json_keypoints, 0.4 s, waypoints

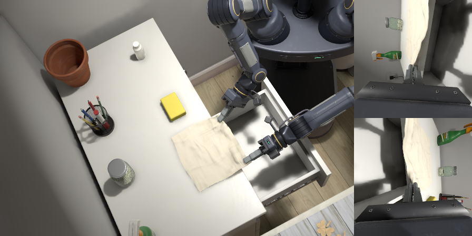R 477 -328 928, 63 -57 -53, 27 -47 84, 2. L 646 -228 934, 47 -83 -30, -15 26 -95, 2. Camera 1191 -208 2643, -38 -16 -91, -6 99 -14
{"right": {"points": [401.6, -259.3, 991.4, 473.9, -322.8, 918.8, 479.9, -333.2, 937.3]}, "left": {"points": [590.2, -127.9, 970.3, 644.6, -224.8, 923.9, 647.9, -230.5, 944.7]}}

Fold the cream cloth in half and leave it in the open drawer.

{"right": {"points": [389.3, -210.1, 1054.5, 458.7, -268.8, 975.5, 464.9, -279.4, 991.4]}, "left": {"points": [580.2, -83.3, 1044.6, 629.1, -171.1, 978.3, 634.0, -179.3, 995.8]}}
